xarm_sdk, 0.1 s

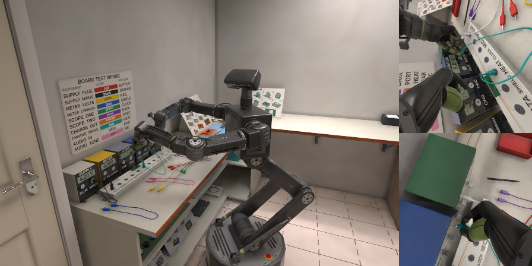R 559 -210 83, 65 23 -73, -50 -59 -63, 0, tips 14 37 125, 19 57 127, 6 45 63, -10 44 56, -22 42 51. L 653 -60 125, 62 -18 -76, 40 91 12, 12, tips 15 -28 124, 15 -66 125, 6 -44 74, -10 -40 66, -22 -39 59. Base. Camera 547 1270 665, -19 -93 -32, -98 21 -2
right.set_servo_cartesian([559.5, -210.3, 83.5, -139.1, -15.5, -53.5])
right.set_gripper_position(0)
right.move_thumb(13.6, 36.7, 124.6)
right.move_index(18.7, 56.9, 126.5)
right.move_middle(6.0, 45.4, 62.7)
right.move_ring(-10.2, 43.5, 55.9)
right.move_little(-21.9, 41.8, 51.1)
left.set_servo_cartesian([653.4, -60.2, 125.2, 171.1, 39.5, 150.4])
left.set_gripper_position(108)
left.move_thumb(14.9, -27.9, 124.5)
left.move_index(15.4, -66.4, 125.4)
left.move_middle(6.3, -43.7, 74.1)
left.move_ring(-10.0, -40.5, 65.8)
left.move_little(-21.8, -39.1, 59.3)
base.move(0.0, 0.0, 0.0)

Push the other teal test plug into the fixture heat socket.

right.set_servo_cartesian([558.0, -208.3, 83.1, -139.1, -15.5, -53.4])
right.move_thumb(17.7, 49.7, 121.2)
right.move_index(18.3, 43.9, 122.0)
right.move_ring(-10.3, 43.7, 55.4)
right.move_little(-21.5, 41.8, 51.3)
left.set_servo_cartesian([653.4, -60.0, 125.2, 171.1, 39.5, 150.4])
left.move_thumb(15.3, -27.6, 124.5)
left.move_index(15.3, -66.0, 125.3)
left.move_middle(6.4, -44.0, 73.4)
left.move_ring(-10.1, -40.7, 65.2)
left.move_little(-21.6, -39.1, 59.4)
